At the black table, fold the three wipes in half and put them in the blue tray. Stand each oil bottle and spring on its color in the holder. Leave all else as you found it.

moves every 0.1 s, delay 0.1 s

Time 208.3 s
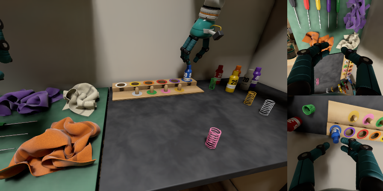C528 R550529382491597524408501462028t500477645i512522646m488522646e597472306 L440513301493594534483466592030t500524645i512476646m488477646e380442247 E486529

R525496502500503500500
R532498504501504500500
R536500505501505500500
R540502505500504501500
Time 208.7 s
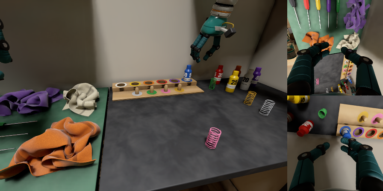C528 R562528383492596525406501467028t500477645i512522646m488522646e602470303 L440513301493594534483466592030t500524645i512476646m488477646e380442247 E486529

R541502506500504501500e512496492
R537502506501505500500
R532503505501505500500
R524506504
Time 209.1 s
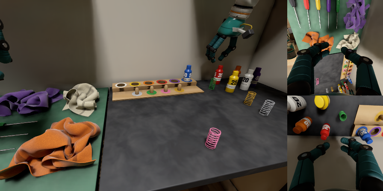C528 R579529385493596526404500474028t500477645i512522646m488522646e607469300 L440513301493594534483466592030t500524645i512476646m488477646e380442247 E486529

R516506504500502500500
R509509502500501500500
R506510501
R503510501
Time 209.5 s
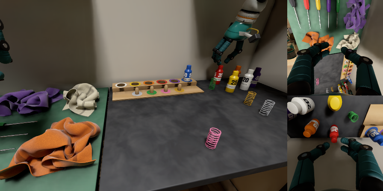C528 R585532387493596526403500476028t500477645i512522646m488522646e608471299 L440513301493594534483466592030t500524645i512476646m488477646e380442247 E486529

R500508501
R500507500
R500506500
R500505500
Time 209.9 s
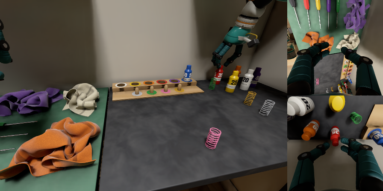C528 R586536387493596527403500476028t500477645i512522646m488522646e608472299 L440513301493594534483466592030t500524645i512476646m488477646e380442247 E486529

R500504500
hold
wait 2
R500501500t500504500i500495500m500496500
R500501499
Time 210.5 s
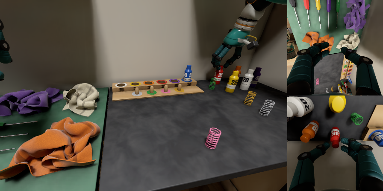C528 R586537387493596526403500476028t500477645i512522646m488522646e607473299 L440513301493594534483466592030t500524645i512476646m488477646e380442247 E486529

hold
Rt500504500i500495500m500496500
Ri500495500m500496500
Rt500503500i500495500
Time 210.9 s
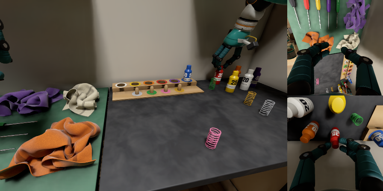C528 R586537387493596527403500476019t500482645i512517646m488518646e608473299 L440513301493594534483466592030t500524645i512476646m488477646e380442247 E486529

Rt500503500i500495500m500496500
Rt500504500i500495500m500496500
Rt500501500i500495500m500496500
Ri500499500m500500501
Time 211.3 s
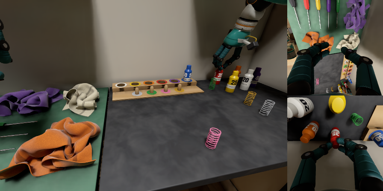C528 R586537387493596527403500476011t500485645i512511647m488514646e608473299 L440513301493594534483466592030t500524645i512476646m488477646e380442247 E486529

Rt500503499i500498499m500498499
Rt500507497i500496498m500496498
Rt500506498i500497498
R500497500
R500492500t500505498i500497498m500495498
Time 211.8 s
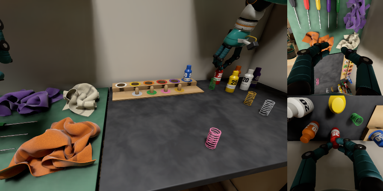C528 R586537387493596527403500476009t500486645i512510646m488514646e608473299 L440513301493594534483466592030t500524645i512476646m488477646e380442247 E486529

R499488499i500496499
R498487498t500506498
R496488498
R494488498
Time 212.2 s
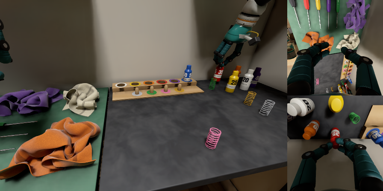C528 R585533386493596527403500476009t500486645i512510646m488514646e608471298 L440513301493594534483466592030t500524645i512476646m488477646e380442247 E486529

R487489496
R480490494m500494498
R476492493
R475495492t500507498i500496498e499494501
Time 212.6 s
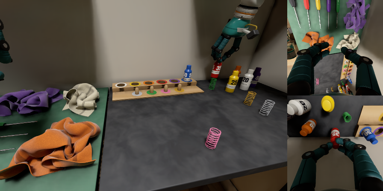C528 R580528385493596527403500476008t500486645i512510646m488514646e609469298 L440513301493594534483466592030t500524645i512476646m488477646e380442247 E486529

R475498489
R476499486i500495498
R477500484t500507497m500493498
R476501483
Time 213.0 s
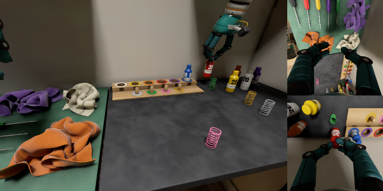C528 R569526380493596527403500476008t500486645i512510646m488514646e609468299 L440513301493594534483466592030t500524645i512476646m488477646e380441247 E486529

R475500483
R473500484t500507497
R472500486
R472500488
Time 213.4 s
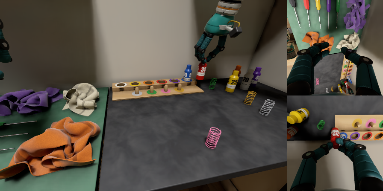C528 R560527374494596527403500476008t500487645i512510646m488514647e609468299 L440513301493594534483466592030t500524645i512476646m488477646e380441247 E486529

R472500492
R471500497
R471500500
R472500502
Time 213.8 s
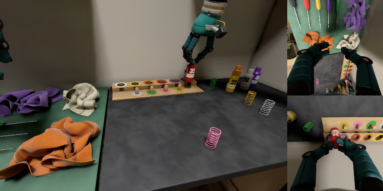C528 R546527369493596527403500476008t500487645i512510646m488514647e604469302 L440513301493594534483466592030t500524645i512476646m488477646e380442247 E486529

R474500504e480501511
R475501505e480500510
R477502507
R479502508
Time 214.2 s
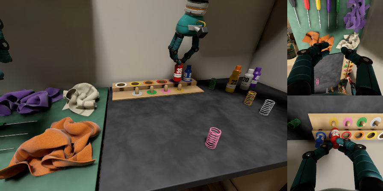C528 R534527371494596527403500476008t500487645i512510646m488514647e595470307 L440513301493594534483466592030t500524645i512476646m488477646e380441247 E486529

R481502509
R483502509
R486503507
R489503506
